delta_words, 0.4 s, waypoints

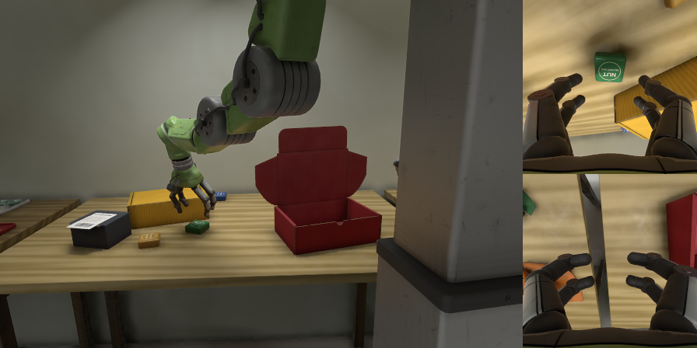R 474 252 937, 0 100 -9, -100 0 2, 45, tips 18 -31 131, 18 30 131, -18 31 130, -18 -31 130. L -215 324 951, 11 96 27, -93 0 36, 80, tips 18 49 147, 18 -48 147, -18 -47 147, -18 47 147. Base. Camera 402, -1 23 97, 100 3 0

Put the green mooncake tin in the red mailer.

R tipaway 0 open 1t500500500i500500499m500500500r500500500 L right 1 down 59 cw 2 open 1t500501500i500498500m500498500r500502500 B500500500
